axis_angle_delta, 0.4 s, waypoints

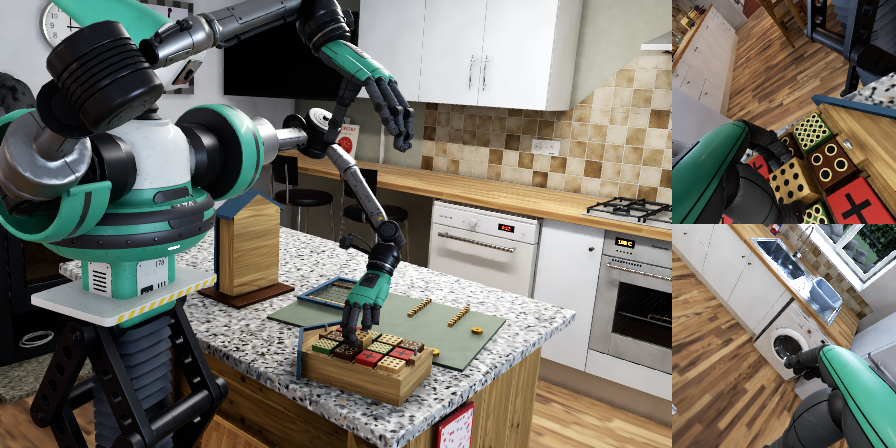R 430 7 526, 0 0 -100, 100 0 0, 96, tips 15 -12 123, 21 106 124, 4 106 125, -13 107 122, -28 104 102. L 305 302 85, 1 0 -100, 5 100 0, 37, tips 15 -18 124, 24 -71 126, 6 -71 125, -10 -42 56, -22 -42 51. Base. Camera 797 -815 608, -43 87 -23, 89 45 5

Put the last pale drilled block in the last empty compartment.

right position: 0.0 0.0 0.0
left position: 0.1 0.0 0.2; gripper: 4.0; thumb: 0.0 0.1 0.0; index: 0.0 -0.2 0.0; middle: 0.0 -0.2 0.0; ring: 0.0 0.1 0.1; little: 0.0 0.0 0.0
base: 0.0 0.0 0.0
